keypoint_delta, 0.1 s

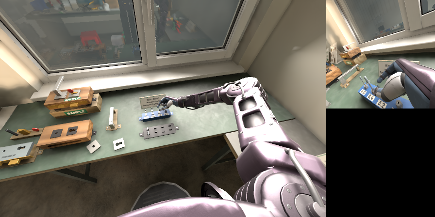R -21 532 424, -78 45 -43, -48 0 88, 5, tips 13 27 104, 13 52 105, 6 37 59, -8 34 53, -18 33 47. Base. Head -14 52. Camera 1371, 0 79 62, 100 0 0

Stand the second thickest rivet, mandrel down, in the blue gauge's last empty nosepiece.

R500500500502500496498500504t500498500i500502500m500500502r500500502l500499502 B500500500 E501500
